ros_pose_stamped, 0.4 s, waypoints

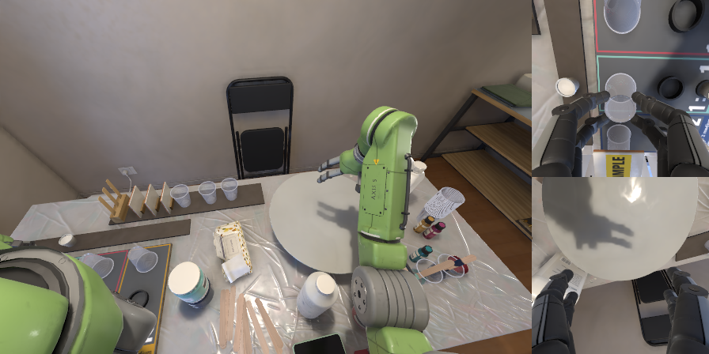R 553 -170 303, 34 2 -94, 0 100 2, 126, tips 18 -74 147, 18 74 147, -18 74 147, -18 -74 147. L 209 776 124, 0 -1 -100, -96 -30 0, 29, tips 18 23 146, 18 -22 146, -18 -23 147, -18 23 146. Base. Camera 110 14 777, 65 9 -75, 14 -99 0
right_pose: {position: {x: 0.5534, y: -0.1697, z: 0.3034}, orientation: {x: 0.000, y: 0.985, z: 0.009, w: 0.173}}
right_gripper: {position: 0.1261}
right_thumb: {thumb_x: 0.0184, thumb_y: -0.0738, thumb_z: 0.1467}
right_index: {index_x: 0.0184, index_y: 0.0737, index_z: 0.1467}
right_middle: {middle_x: -0.0184, middle_y: 0.0737, middle_z: 0.1467}
right_ring: {ring_x: -0.0184, ring_y: -0.0737, ring_z: 0.1467}
left_pose: {position: {x: 0.2094, y: 0.7755, z: 0.1240}, orientation: {x: 0.805, y: -0.593, z: 0.003, w: 0.003}}
left_gripper: {position: 0.0290}
left_thumb: {thumb_x: 0.0184, thumb_y: 0.0228, thumb_z: 0.1461}
left_index: {index_x: 0.0184, index_y: -0.0222, index_z: 0.1463}
left_middle: {middle_x: -0.0184, middle_y: -0.0231, middle_z: 0.1465}
left_ring: {ring_x: -0.0184, ring_y: 0.0226, ring_z: 0.1464}
base: {forward: 0.0000, left: 0.0000, turn_left: 0.000}

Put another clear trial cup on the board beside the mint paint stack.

right_pose: {position: {x: 0.5531, y: -0.1697, z: 0.3037}, orientation: {x: 0.000, y: 0.985, z: 0.009, w: 0.173}}
left_pose: {position: {x: 0.2102, y: 0.7756, z: 0.1196}, orientation: {x: 0.805, y: -0.594, z: 0.001, w: -0.002}}
left_gripper: {position: 0.0252}
left_thumb: {thumb_x: 0.0184, thumb_y: 0.0219, thumb_z: 0.1462}
left_index: {index_x: 0.0184, index_y: -0.0205, index_z: 0.1462}
left_middle: {middle_x: -0.0184, middle_y: -0.0221, middle_z: 0.1461}
left_ring: {ring_x: -0.0184, ring_y: 0.0207, ring_z: 0.1462}
base: {forward: 0.0000, left: 0.0002, turn_left: 0.000}
